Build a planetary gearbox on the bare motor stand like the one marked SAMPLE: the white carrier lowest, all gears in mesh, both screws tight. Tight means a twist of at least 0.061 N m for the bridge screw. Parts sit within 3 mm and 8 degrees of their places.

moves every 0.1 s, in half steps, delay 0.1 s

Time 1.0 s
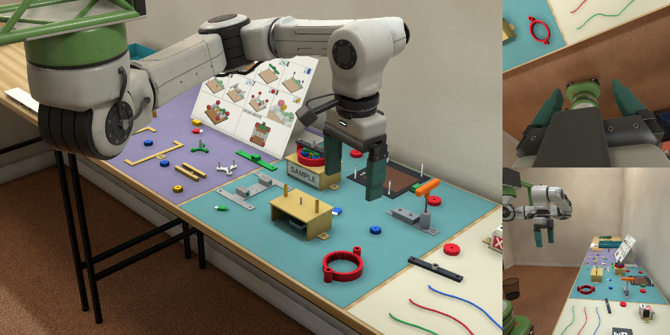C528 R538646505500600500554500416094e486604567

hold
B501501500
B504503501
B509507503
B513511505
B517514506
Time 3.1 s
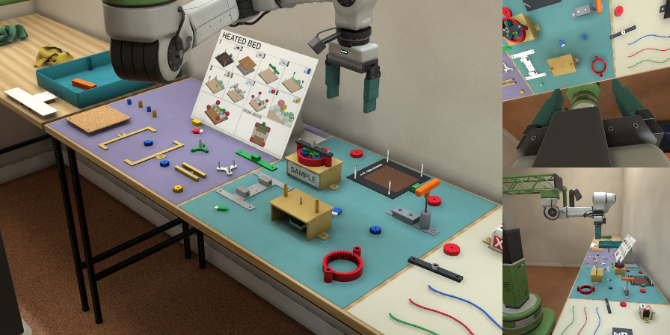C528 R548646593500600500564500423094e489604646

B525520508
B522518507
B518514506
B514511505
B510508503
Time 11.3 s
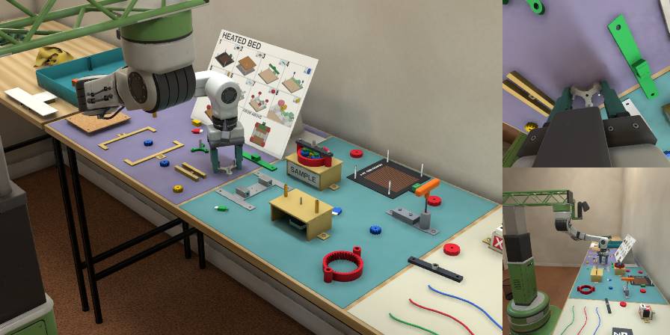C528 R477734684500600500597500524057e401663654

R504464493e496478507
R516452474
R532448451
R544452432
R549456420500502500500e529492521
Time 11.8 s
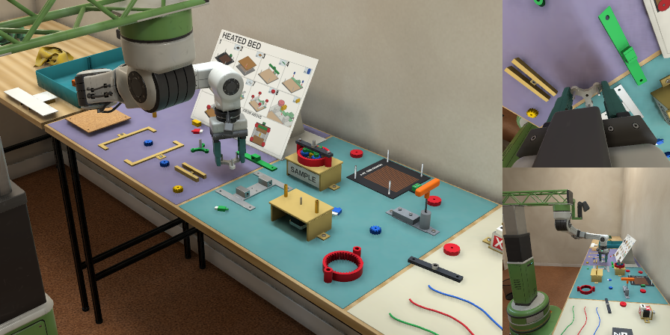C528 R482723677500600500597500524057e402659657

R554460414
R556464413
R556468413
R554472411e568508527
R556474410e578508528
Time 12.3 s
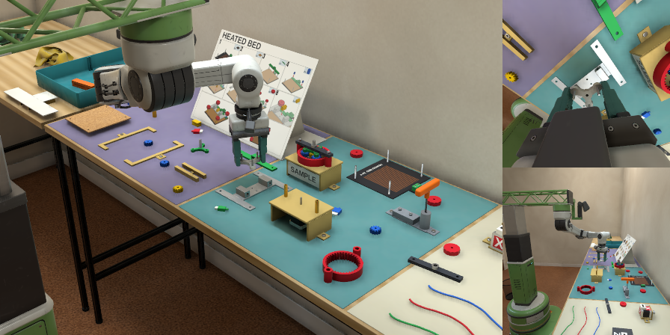C528 R495714657500600501597500523057e412660662

R557476411e589494533
R557480411499502499500e599480534
R556482410e604490525
R557488408e615500514
R559494410e622486512
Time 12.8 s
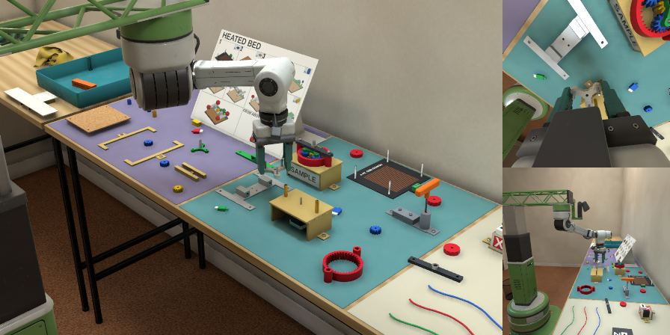C528 R510709634500600500598500522057e437658671

R552504417500502500500e618486502
R545514427e596508490
R529524454e556522486
R513528480
R504518496
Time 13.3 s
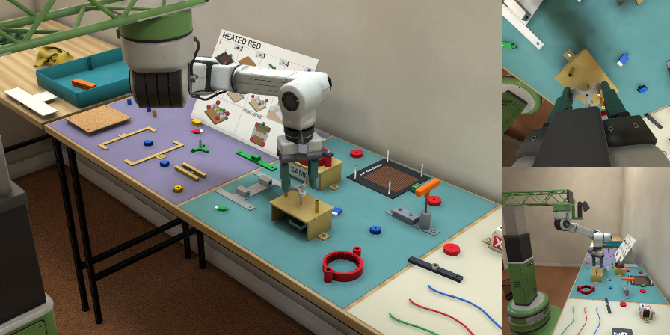C528 R523711614500600500598500521057e463659671

hold
hold
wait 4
R499500499
hold
R499504499
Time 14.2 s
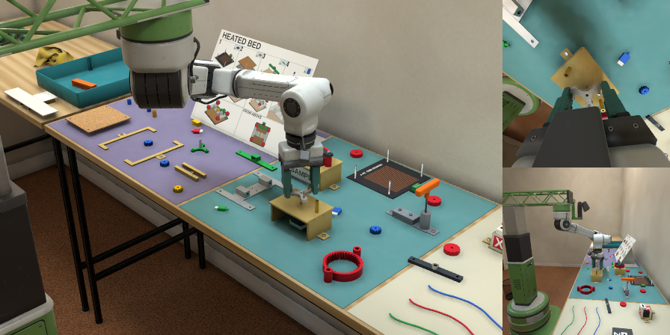C528 R523713614500600500598500521057e463661670

R500508500
R500510500
R500510500
R499512499
R499512499
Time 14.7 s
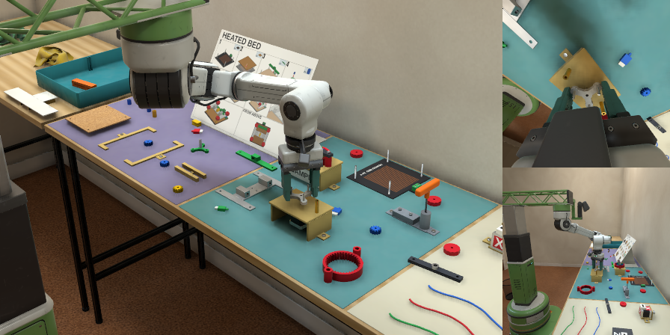C528 R523716614500600500598500521057e463661670

R499510499
R499510499
R500510497
R500510497
R499508499
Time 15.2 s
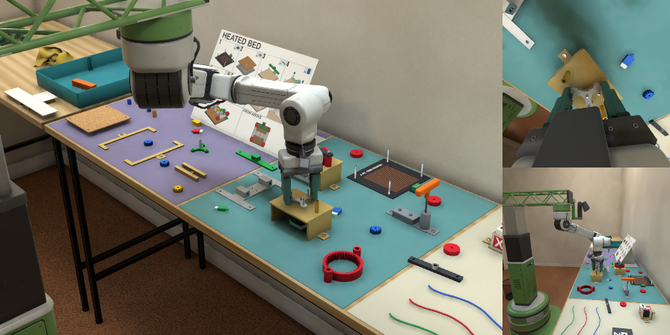C528 R523718614500600500598500521057e462663669

hold
hold
hold
R500500497500500500510
hold
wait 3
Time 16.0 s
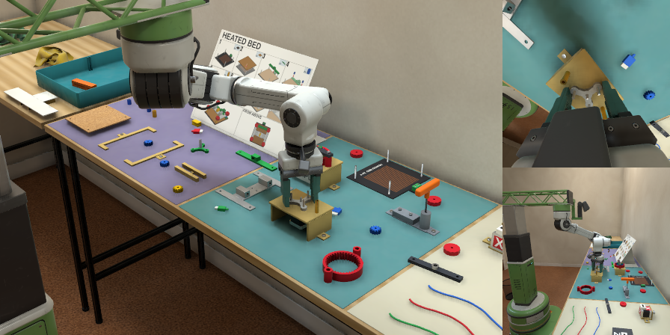C528 R523719614500600500598500521064e462664669

R500500500
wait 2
R500480500
R497460503
R481452515500506500500e484466515
R459456530500512500500e453458519
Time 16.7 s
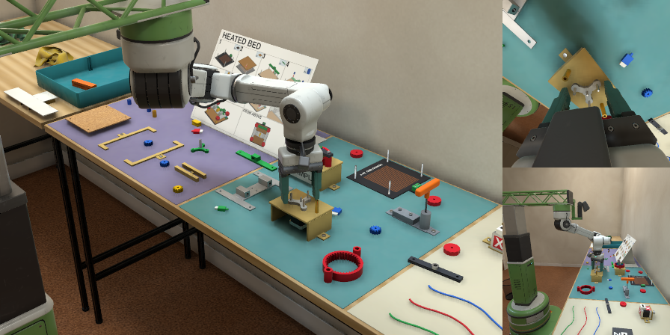C528 R523715614500600500598500521067e462662670

R437468548500518500500
R419482559499522501476
R408492565499526501500
R405498565500526500500e355460486
R405504562500526500500e357454475
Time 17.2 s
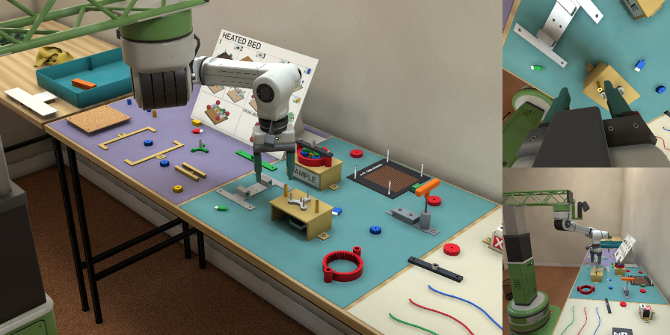C528 R506708626500600500600500504067e437653672

R405508559501526501500
R403510558501526501500
R403512558500526500500
R403516555500526500500
R402518554500526500500e396458424
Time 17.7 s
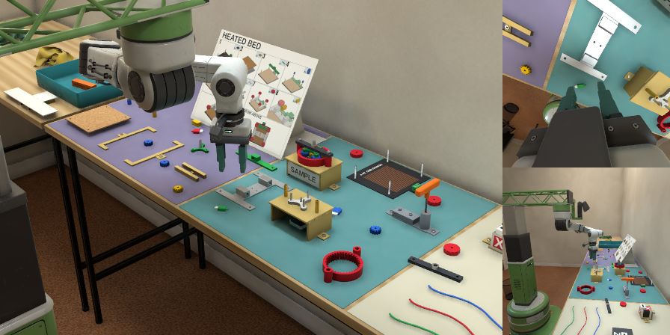C528 R480711642500600500598500481043e400642660

R402520551500526500500e410456423
R401524548501526501500
R408528543501524501500
R418532539500522500500
R442530528500516500500
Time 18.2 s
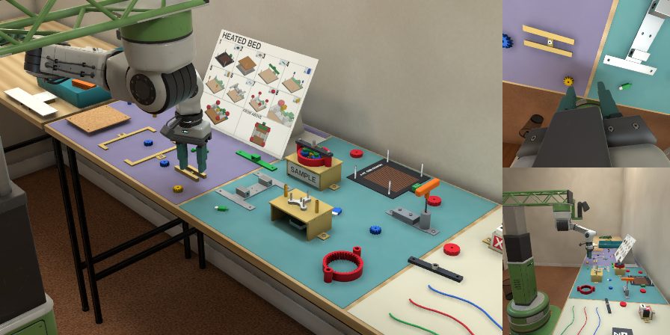C528 R452718655500600500590500457043e374633636

R467524516500510500500
R487514505
R496506502
R500500500
hold
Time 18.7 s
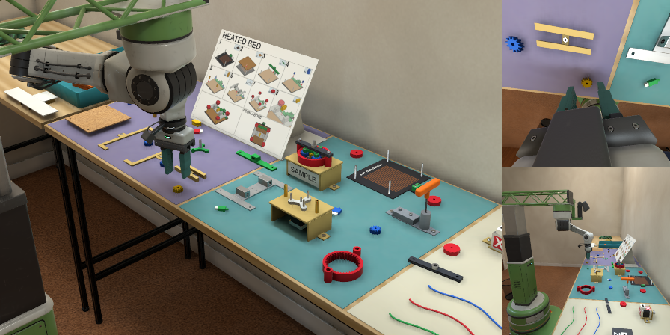C528 R445722658501600500587499451043e372633633

hold
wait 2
R500514500
R501530501
R503540500
R501540499
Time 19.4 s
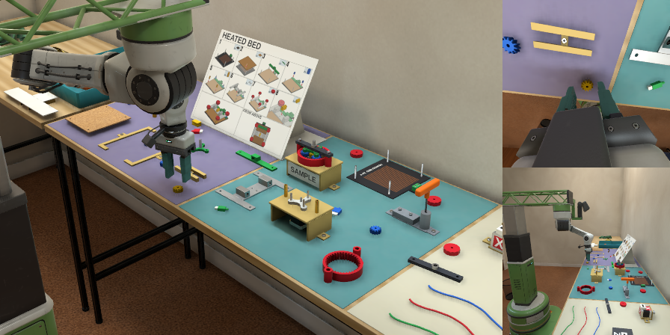C528 R446726658500600500587500452043e373635634

R500534500e506516505
R500526500
R500514500
hold
hold
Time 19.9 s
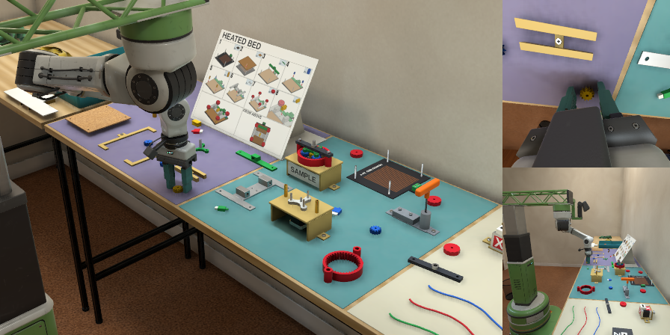C528 R446733658500600500587500452043e374640635

R500486500
R500470500
R499452499
R500442497500498500500
R498448496
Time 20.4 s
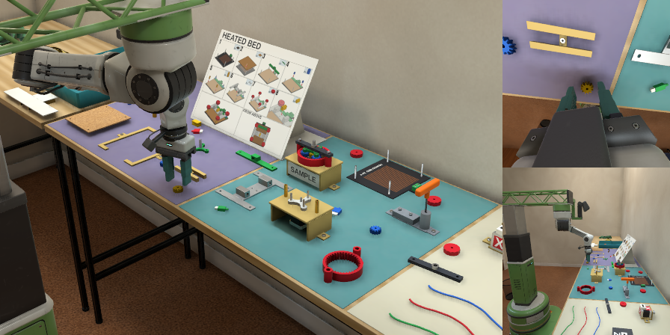C528 R446726658500600500588500452043e373637634

R496466496
R497492497
R500510500
R501512499
hold
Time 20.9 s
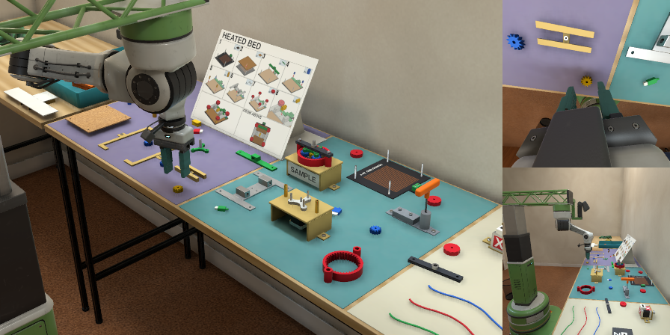C528 R445722658500600500588500452043e372632633

R500500500
hold
R500500500
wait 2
R501514501
R503530503
R503540503500502500500
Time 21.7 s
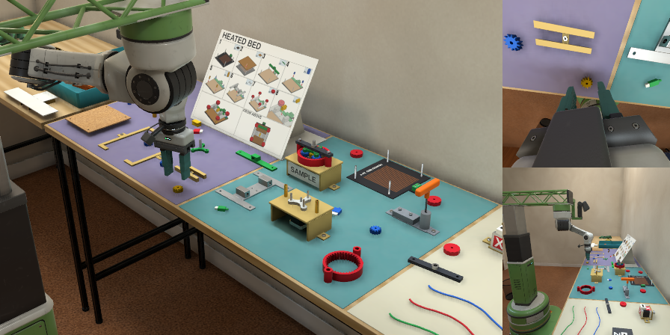C528 R445725658500600500588500452043e373635633

R500542503
R501536501
R501526501
R500514500
hold
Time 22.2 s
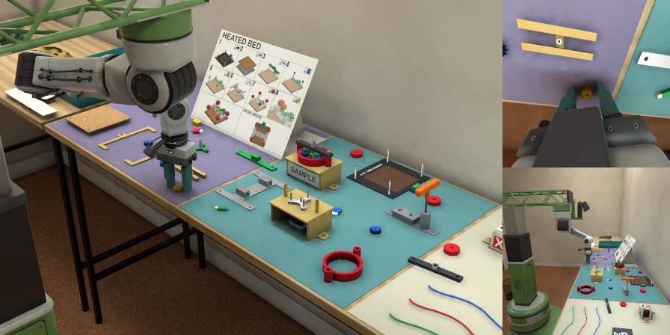C528 R446733658500600500588500452043e374641634

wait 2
R500498500500500500460
R500498500500500500460
R500500500500500500460
hold
R500500500500500500460
hold
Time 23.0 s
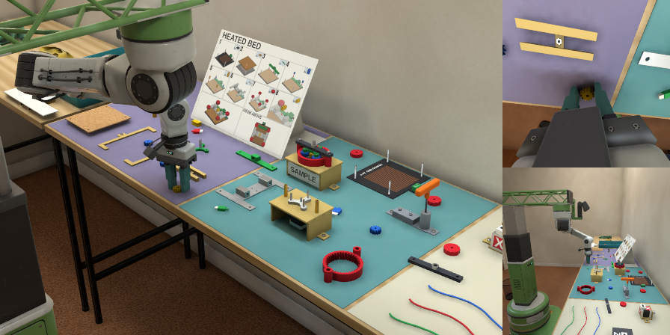C528 R446733658500600500587500452027e374641634

hold
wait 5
R501482499e503484506
R510464495
R533456484500504500500
R557454474500508500500
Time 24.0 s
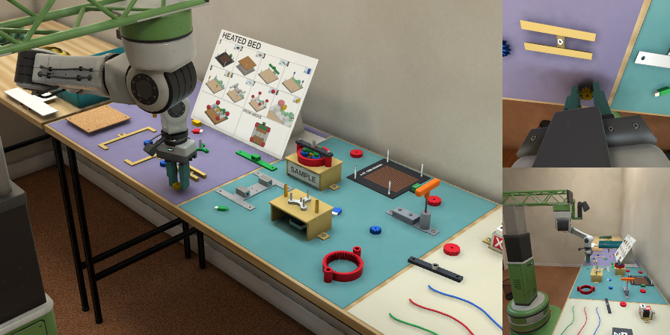C528 R446730658500600500587500452027e374638635

R579456464499510501500
R592458457500510500500
R597462451500512500500e580512579
R597464448500512500500e594512581
R597468448500512500500e608520578
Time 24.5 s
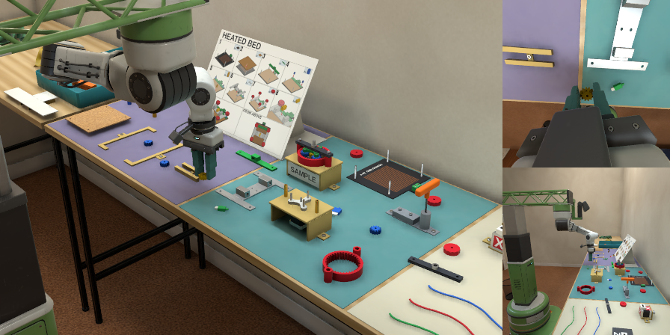C528 R467718649500600500583500444027e387639651

R598472446500512500500e618524573
R597474445500512500500e626520567
R597476442499512499500e634518555
R597478439499512499500e642520544
R595482438500512500500e649518534
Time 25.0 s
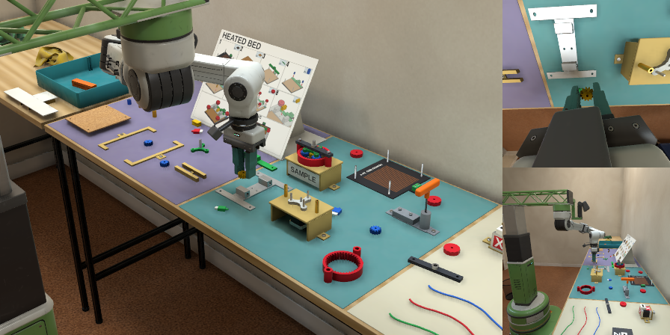C528 R493711635500600500576500435027e419644670

R595486435500512500500e649516521
R592490435500512500500e646514507
R587500438500512500500e633518495
R577512443500510497500e613520484
R549522461500506497500
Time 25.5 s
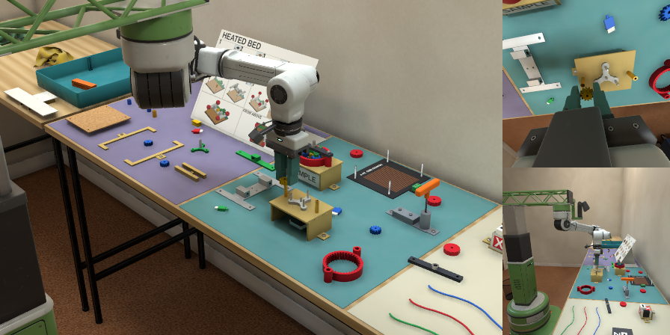C528 R520709617499600500568501427027e463649674

R523528481
R507520495500502500500
hold
hold
hold
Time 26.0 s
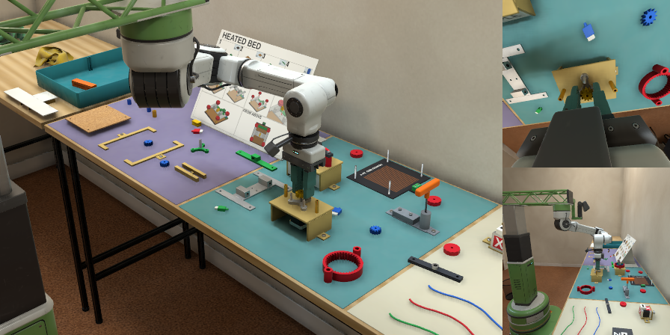C528 R525713613500600500566500425027e467652672

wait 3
R500500500500498500500
R500500500500494500500
R500504500
R500506500
R500508500
R500508500
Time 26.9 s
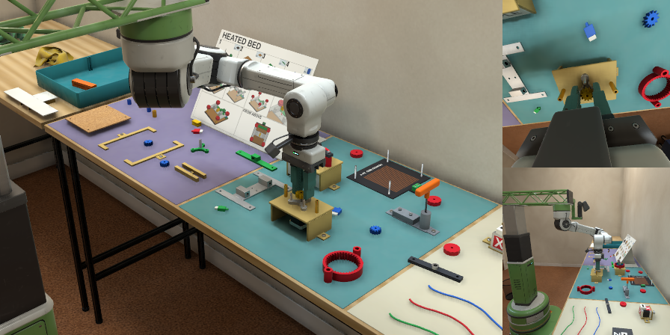C528 R525714613500600500568500427027e467652672

R500508500
R500508500
R500508500
R500508500
R500506500
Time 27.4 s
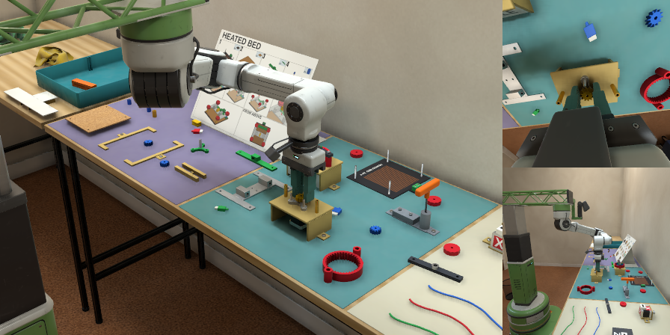C528 R525716613500600500568500427027e467654672

R500504500
hold
hold
R500500500
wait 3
R500500500500500500510
R500500500500500500507
hold
hold
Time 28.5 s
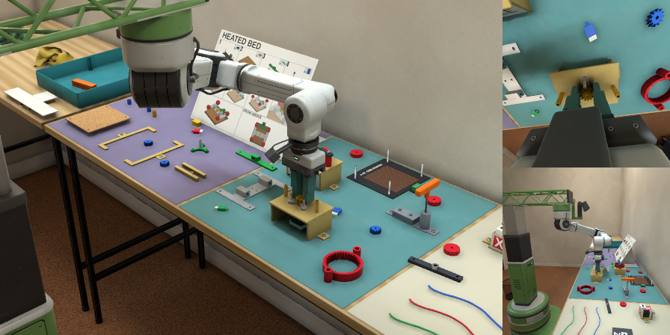C528 R525717613500600500568500427027e467654672

hold
hold
hold
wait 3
R500482500
R496464502
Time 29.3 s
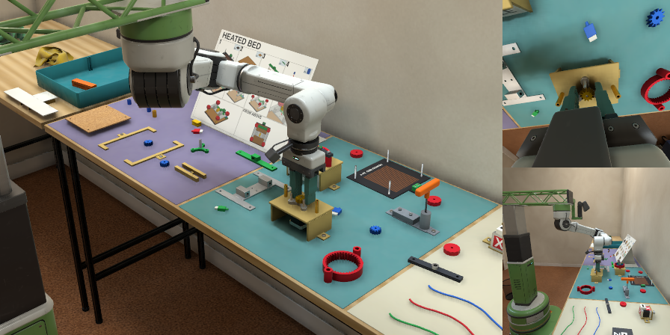C528 R525716613500600500568500427034e467654672

R482458513500504500500
R466462531500510500500
R443472550500518500500
R426482565500524500509e379460516
R418490571500526500500e363460507
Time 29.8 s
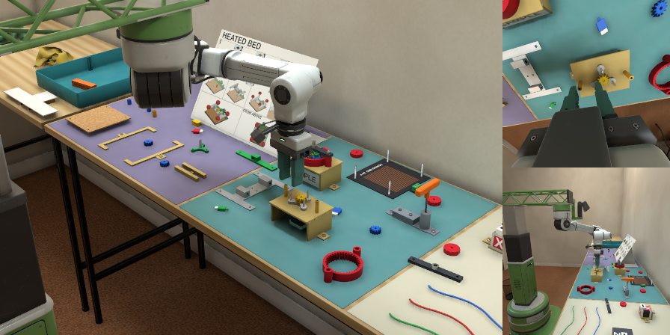C528 R516708621500600500561500421034e456648675

R418496574500526500500e362464493
R418500574500526500500e359488476
R417502573500526500500e361500462
R417504573500528500500e371500452
R418506574501528501500e380508444
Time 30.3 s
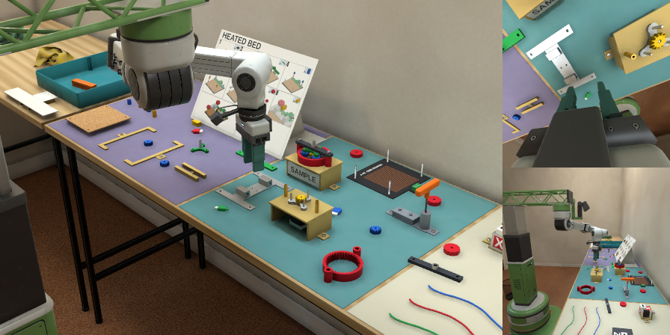C528 R494707640501600500540499408043e419642670

R418508574501526501500e393506439
R417510573500526500500
R417512573500528500500
R417512573501528501500
R419514573501526501500
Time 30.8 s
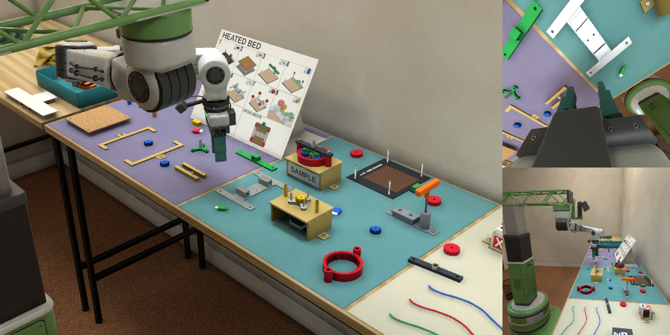C528 R471710660501600500516500401043e391641654

R419514573500526500500
R419516573500528500500e459482459
R419518573501528501500e468482467
R419520573501526501500
R419522570500526500500
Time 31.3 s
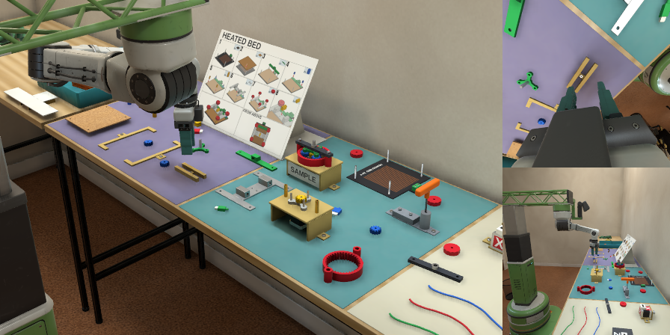C528 R447715680500600500490500400043e378636641

R425524567500524500500
R435526559501522501500
R454526542501516501500
R473522524501510499500e500508497
R489512509
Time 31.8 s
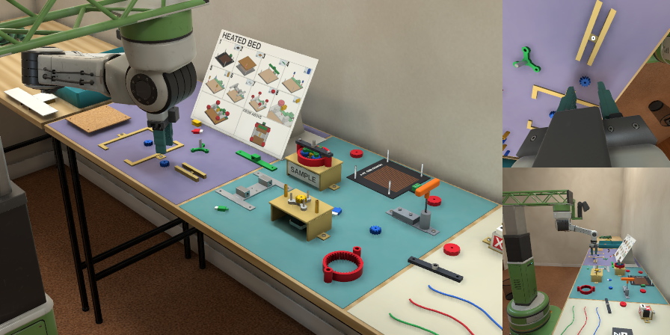C528 R432721693500600500474500404043e376639638

R497504503
hold
hold
hold
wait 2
R500514500
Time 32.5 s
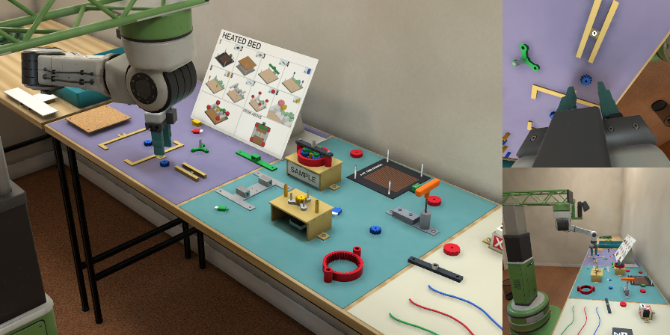C528 R432722694501600500473500404043e376639638

R500530500
R501540499
R500540500501498501500
R500536500
R500526500
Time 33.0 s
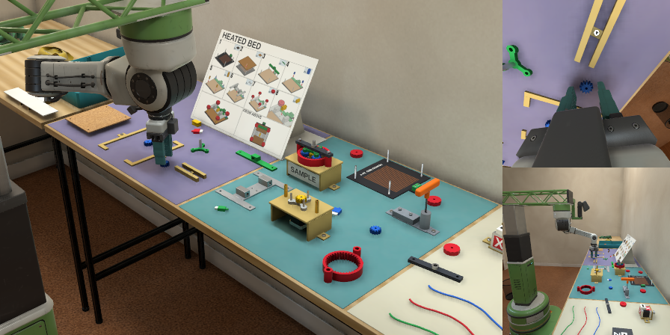C528 R432731694500600500474500403043e377645638

R501514499
hold
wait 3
R497498500500500500460
R499498499500500500460
R500500500500500500460
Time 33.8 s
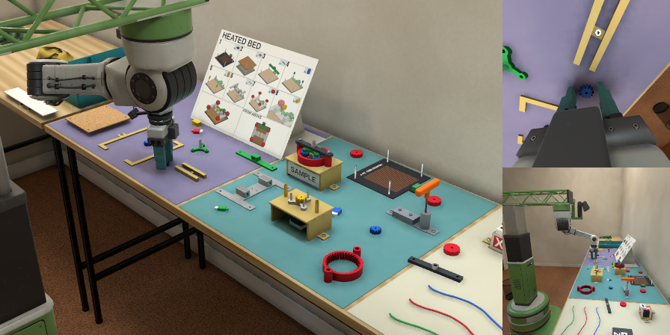C528 R432733694500600500474500403043e378646638

hold
hold
R500498500500500500463
hold
hold
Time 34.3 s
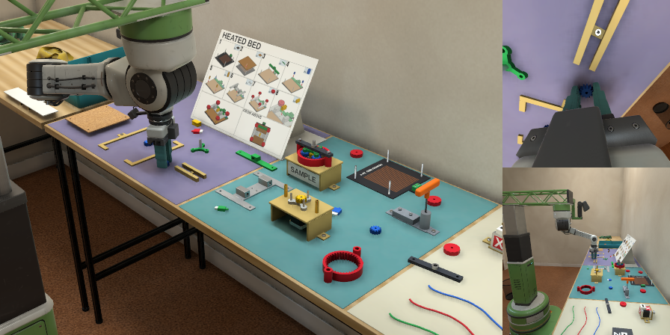C528 R432733694500600500474500403026e378646638

hold
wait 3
R501482499
R507462493e496470504
R527450473e494466503
R550450451e499474504
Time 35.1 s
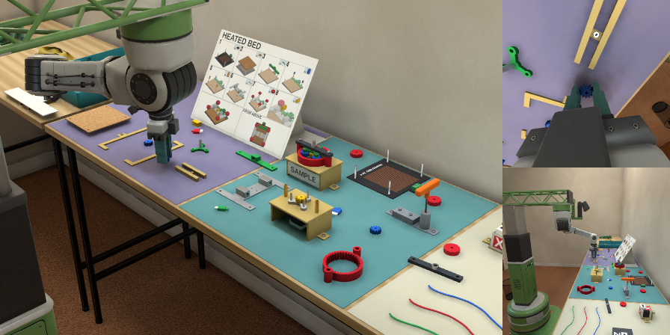C528 R434727691500600501474500403026e377642638

R567456436500502500500e505478510
R575462428
R579466423497502500500
R580470422
R582474423
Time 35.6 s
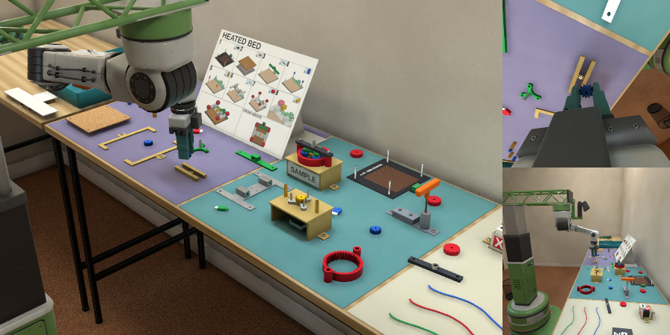C528 R452717675500600500473500404026e379638641

R582478423500502500500e540500545
R580480422e552506550
R580480422499502499500e560510553
R583480422
R583482422
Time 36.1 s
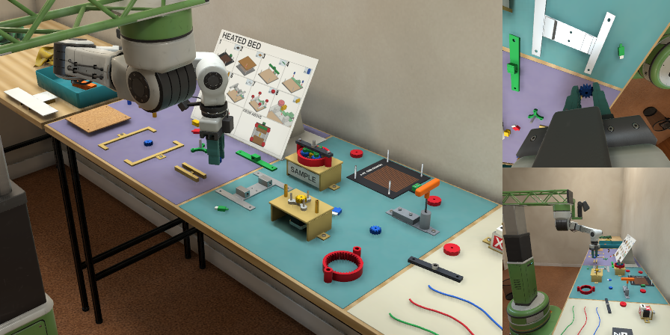C528 R474712655500600500472500404026e390639654

R582486420500502500500
R582486420
R582488420
R582490420500502500500
R582492423e641524532
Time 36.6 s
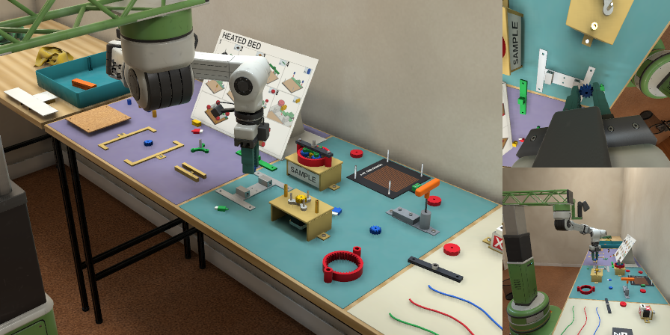C528 R496708634500600500470500404026e418646669

R582494423e645522519
R576500426499502499500e636520506
R567508434
R546514456
R525518476
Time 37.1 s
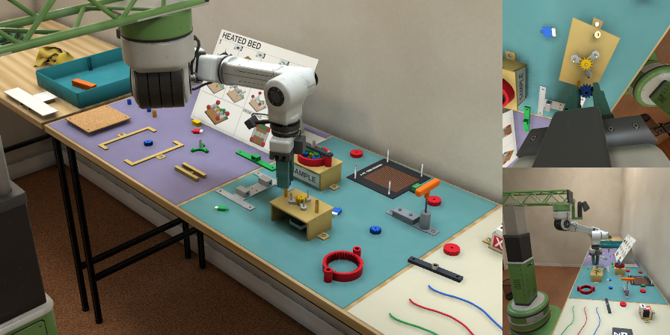C528 R516708616500600500469500405026e454652674

R508514491
R503506497
hold
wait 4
R500500500500502500500
R500502500500504500500
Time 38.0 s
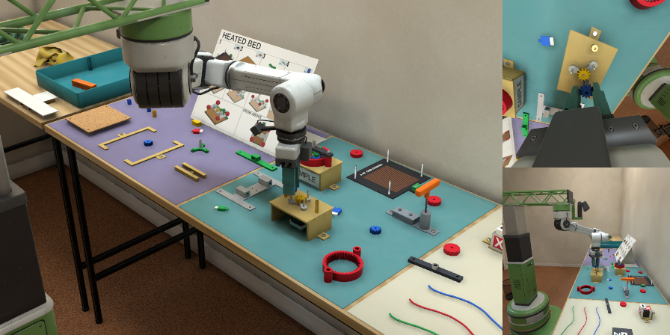C528 R518711614500600500469500405026e459655672

R500504500500504500500
R500506500
R500510500
R500512500
R499510499
